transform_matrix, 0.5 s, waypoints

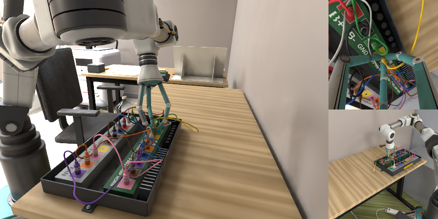R 425 -375 62, -6 -36 -93, -19 -91 37, 8, tips 0 -11 198, 8 6 199, -8 5 199. Base. Camera 187 -887 346, 44 82 -36, 89 -46 2
matrix: 0.981 -0.187 -0.059 0.425 -0.196 -0.911 -0.362 -0.375 0.014 0.367 -0.930 0.062; gripper: 0.008; thumb: 0.000 -0.011 0.198; index: 0.008 0.006 0.199; middle: -0.008 0.005 0.199
base: 0.000 0.000 0.000

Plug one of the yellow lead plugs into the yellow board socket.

matrix: 0.981 -0.186 -0.060 0.426 -0.195 -0.913 -0.359 -0.377 0.012 0.364 -0.931 0.057; gripper: 0.010; thumb: 0.000 0.004 0.193; index: -0.013 -0.007 0.189; middle: 0.013 -0.008 0.189
